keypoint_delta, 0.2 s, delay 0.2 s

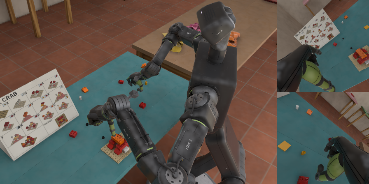R 16 1059 1257, -1 100 0, -72 -1 69, 26, tips 16 18 107, 16 75 107, 6 44 74, -10 40 66, -22 39 60. L -112 829 746, 0 100 0, 75 0 -66, 72, tips 15 12 123, 15 -105 124, 6 -44 74, -10 -40 66, -22 -40 59. Base. Camera 1164, 2 65 76, 100 -4 0

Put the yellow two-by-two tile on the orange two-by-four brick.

R506531527501501493503501507t500499500i500500500m500500499r500500500l501500499 L500500501496500502503500496t500500500i500500501m500500500r500500500l500500500 B500500500
